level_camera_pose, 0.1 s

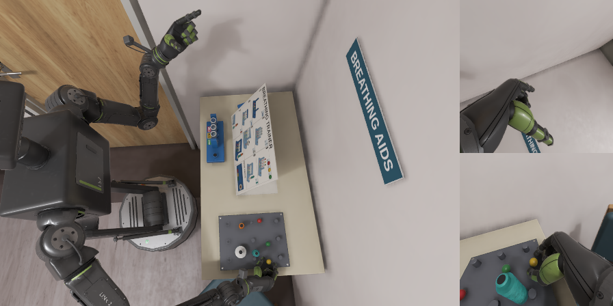R 124 1041 -71, 33 68 65, 89 -1 -45, 17, tips 15 25 125, 15 69 126, 6 43 74, -10 40 66, -21 39 60. L -134 495 573, 64 -57 -51, -46 25 -85, 72, tips 15 12 123, 15 -106 124, 6 -43 75, -10 -40 66, -21 -39 60. Base. Camera 1862, -3 93 36, 100 3 0
R531760232533568565589499455017t500500500i500500500m500500500r500500500l500500500 L467624393564443449454525415072t500500500i500500500m500500500r500500500l500500500 B500500500

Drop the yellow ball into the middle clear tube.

R531760232533568565589499455015t499502500i500497500 Ll501500500
